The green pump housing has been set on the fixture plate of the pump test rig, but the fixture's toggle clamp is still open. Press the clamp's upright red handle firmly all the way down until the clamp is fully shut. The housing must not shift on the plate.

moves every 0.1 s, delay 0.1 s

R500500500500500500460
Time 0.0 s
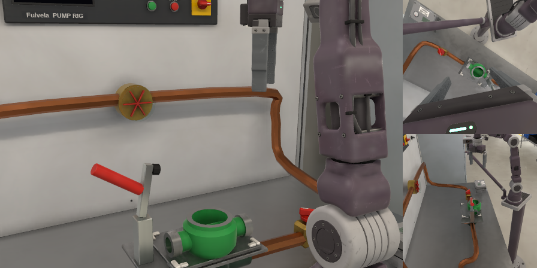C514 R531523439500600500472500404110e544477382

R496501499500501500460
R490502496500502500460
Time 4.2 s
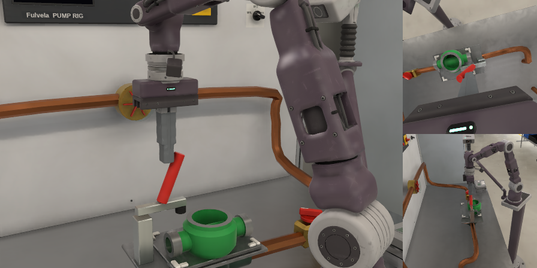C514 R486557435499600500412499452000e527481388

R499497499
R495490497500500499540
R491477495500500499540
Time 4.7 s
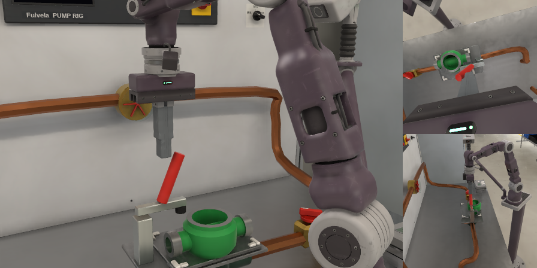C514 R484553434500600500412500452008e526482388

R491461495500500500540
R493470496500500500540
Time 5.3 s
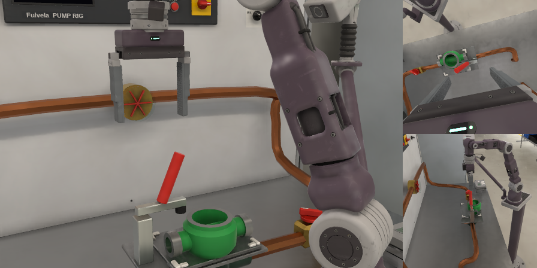C514 R480536431500600500412500452110e524483388

hold
hold
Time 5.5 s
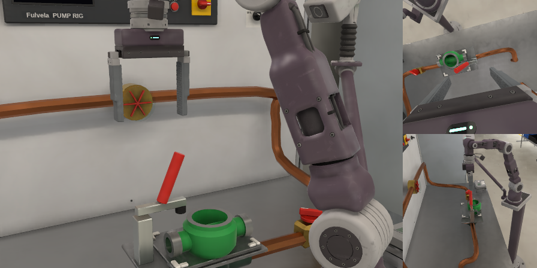C514 R480535431500600500412500452110e523483389

hold
hold
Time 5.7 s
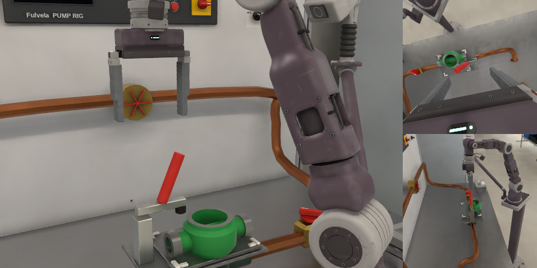C514 R480536431500600500412500452110e523483389

hold
hold
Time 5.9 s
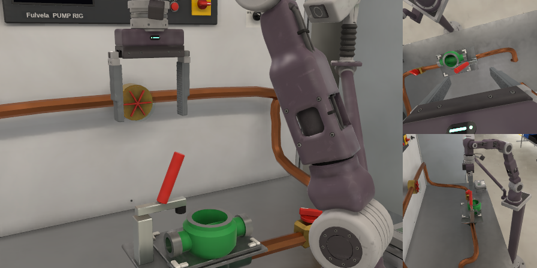C514 R480536431500600500412500452110e523483389

hold
hold
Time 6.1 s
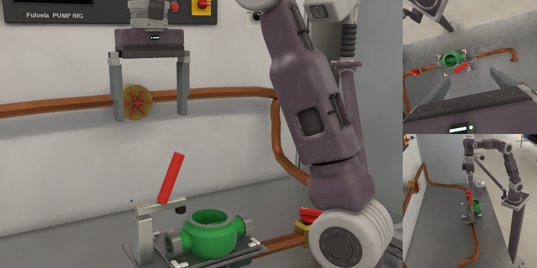C514 R480536431500600500412500452110e523483389

done
